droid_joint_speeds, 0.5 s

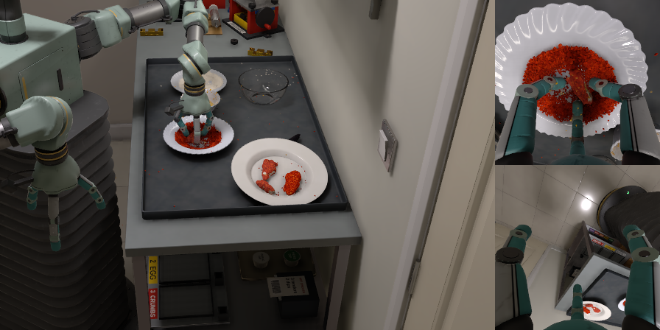R joints 114 61 -94 113 -117 127 68, 417 -320 229, 0 0 -100, -50 86 0, 142, tips 0 -82 147, 71 41 147, -71 41 147. L joints 105 72 -121 133 -125 89 -138, 336 337 27, 0 0 -100, -99 -12 0, 42, tips 0 29 146, 25 -15 146, -25 -14 146. Torso joints 376. Base. Camera 1189 -1067 1108, -35 73 -59, 89 46 3

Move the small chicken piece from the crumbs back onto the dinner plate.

[0.00, 0.00, 0.00, 0.00, 0.00, 0.00, 0.00, 0.00, 0.000, 0.000, 0.000, 0.000, 0.000, 0.000, 0.000, 0.000, 0.000, 0.26, 0.11, 0.07, -0.05, 0.15, 0.29, -0.33, 0.71, 0.000, 0.000, 0.000, 0.000, 0.000, 0.000, 0.000, 0.000, 0.000, 0.000, 0.000, 0.000, 0.000]
